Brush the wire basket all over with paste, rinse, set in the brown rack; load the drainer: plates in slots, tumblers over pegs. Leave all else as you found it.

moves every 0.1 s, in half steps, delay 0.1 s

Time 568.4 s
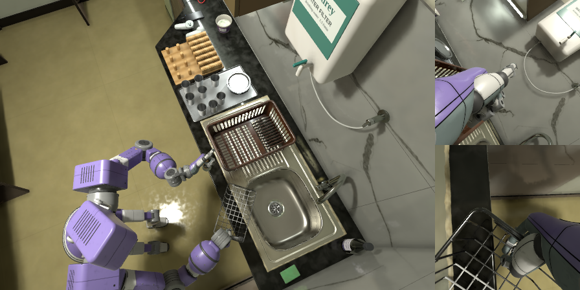C570 R504856264522574563483567427000t517545620i521563624m504554625r487561621e440817207 L492788332596495473473505404000t565405580i523460559m505462556r488464548e391826365

hold
Rm497489495
hold
Rt500512495i499490497m498491496r501496499
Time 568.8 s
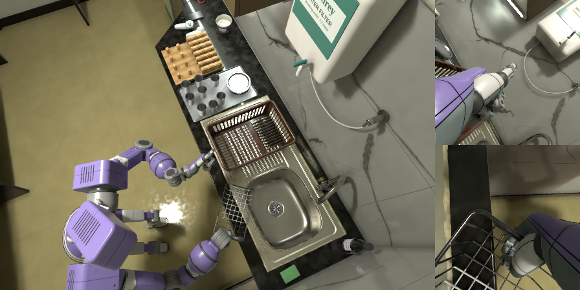C570 R504857264523574563484567428000t517545620i521562624m505555625r487561622e440817207 L492788332596495473473505404000t565405580i523460559m505462556r488464548e391826365

R500502500t501504499i500496499m501497499r501499500
R500504500t501499500i501500500m503500500r501500500
R500504500t501499500i500501500m502501500r500501500
Rt501498500i500501500m502501499r500502499
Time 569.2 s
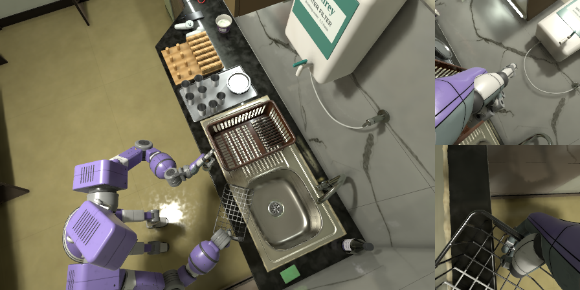C570 R504857264523574564484567428001t517544620i522564624m507557626r487563622e439817207 L492788332596495473473505404000t565405580i523460559m505462556r488464548e391826365

Rt501497501i500502500m501501499r500502499
Rt500490502i500506500m502506499r500505499
Rt499477503i499515500m500513499r501510500
Rt498469503i499524500m499520499r501517499
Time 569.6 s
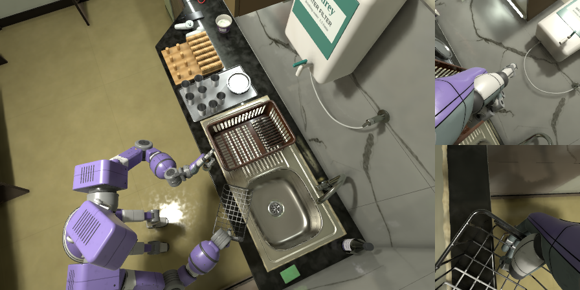C570 R504857264522574563484567428016t517535622i523570624m508563625r487569621e440817207 L492788332596495473473505404000t565405580i523460559m505462556r488464548e391826365

Rt498474502i499530499m497527498r501517500
Rt499479501i498529497m497522499r501522498
Rt500483501i499514500m497520500r500517500
Ri499502501m499510501r500510500
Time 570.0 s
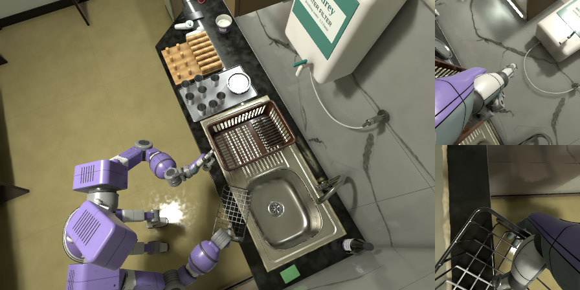C570 R504857264522574563484567428077t515505624i521604623m505591624r488593621e440817207 L492788332596495473473505404000t565405580i523460559m505462556r488464548e391826365

Rt500493500
Ri500495502m500500501
Ri500496501
Ri500495500
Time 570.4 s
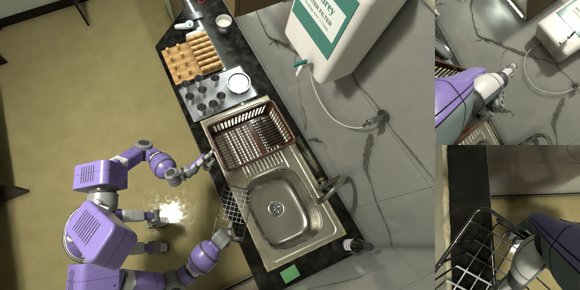C570 R504857264522574563484567428084t515499624i521599626m504596625r488596621e440817207 L492788332596495473473505404000t565405580i523460559m505462556r488464548e391826365

hold
hold
hold
R500498498
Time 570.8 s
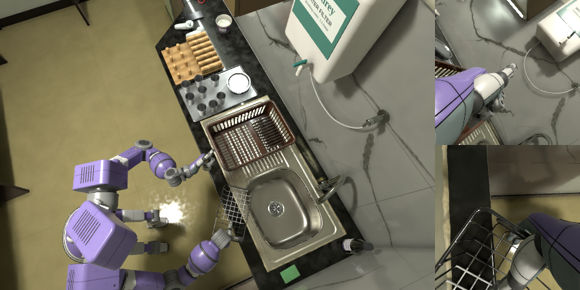C570 R504857264522574563484567428082t515499624i521595625m504595626r488596621e440817207 L492788332596495473473505404000t565405580i523460559m505462556r488464548e391826365

R499494494
R497490490
R494486487
R494480483e502492480
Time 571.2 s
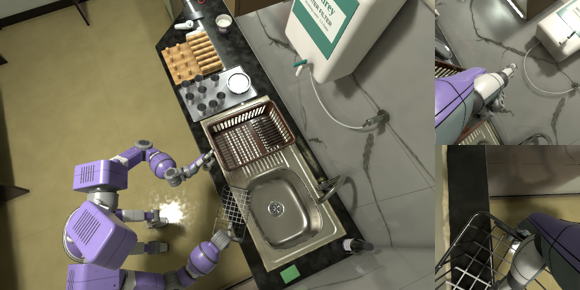C570 R503855262522574563484567428082t515499624i521595625m504595626r488596621e439817205 L492788332596495473473505404000t565405580i523460559m505462556r488464548e391826365

R491472477
R490462469
R487456463
R487454459
